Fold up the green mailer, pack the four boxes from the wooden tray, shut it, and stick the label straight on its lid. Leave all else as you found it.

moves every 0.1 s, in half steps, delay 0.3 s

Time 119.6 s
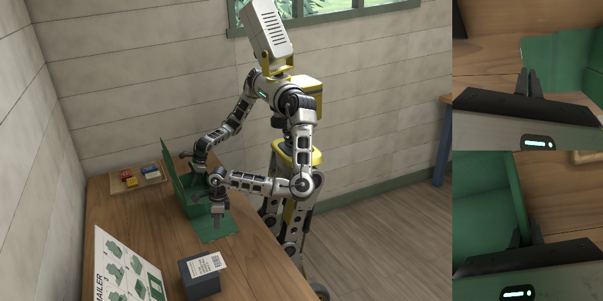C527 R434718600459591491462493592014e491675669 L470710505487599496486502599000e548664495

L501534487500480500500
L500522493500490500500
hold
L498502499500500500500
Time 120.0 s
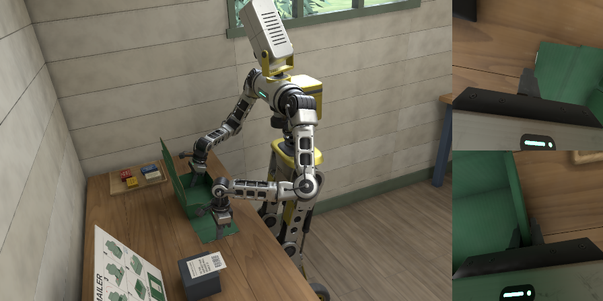C527 R434718600459591491462493592014e491675669 L472718500487599495465500594000e551666497

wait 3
L499510506
L501518514
L498514520
L492504521
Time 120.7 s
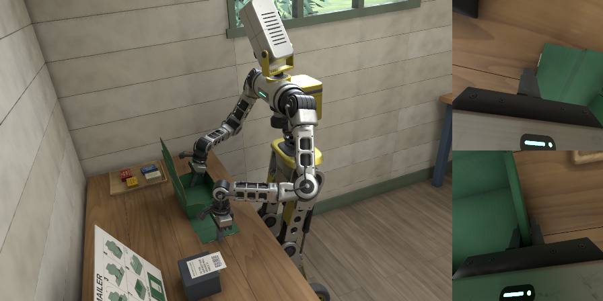C527 R434718600459591491462493592014e491675669 L472718499486599495463500593000e551666498

L492500518
L492494509502500501500
L491470516508502502500
L488446525515502506500
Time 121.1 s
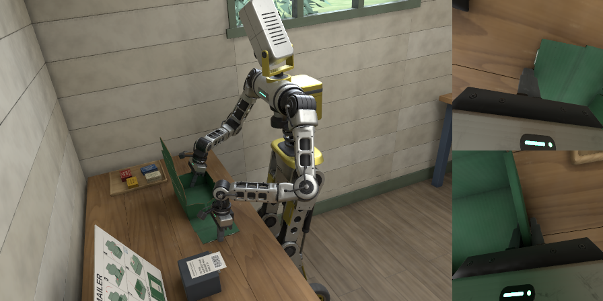C527 R434718600459591491462492592014e491675669 L472720502486599494463501593000e551668499

L483440541518504506500
L478448554519504507500
L474476564524502507500
L472508567527498509500
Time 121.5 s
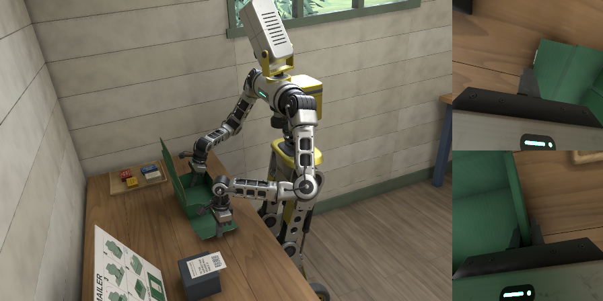C527 R434718600459591491462492592014e491675669 L471712504484599499463495593000e550666497

L478544557529498510500
L485556538529500510500
L491538523522500510500
L494524522516500509510
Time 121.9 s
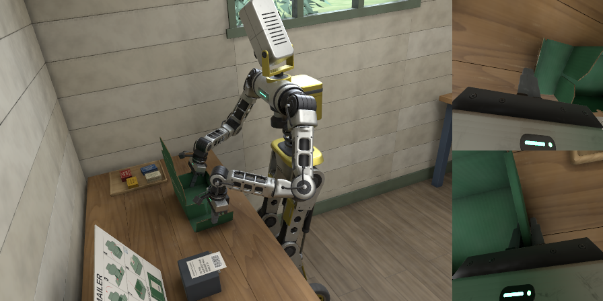C527 R434718600459591491463493592014e491675669 L466708516478596515464478591000e549670502

L493502528512498512506
L488472528509494517506
L486452529507492520500
L482460538509494519519
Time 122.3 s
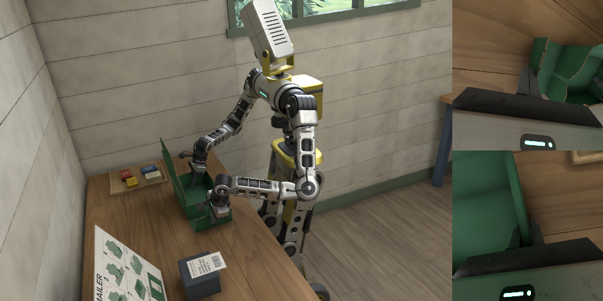C527 R434718600459591491463492592014e491675669 L465711519470591528466463586010e553671503

L478472545511494516500
L477484547512494514509
L478490550512496514500
L479496548511496513500
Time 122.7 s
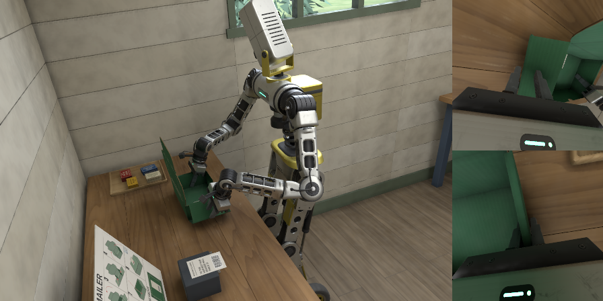C527 R434718600459591491463492592014e491675669 L462702527456584531467452582031e556673506

L486500531
hold
L497504501500500500500
hold
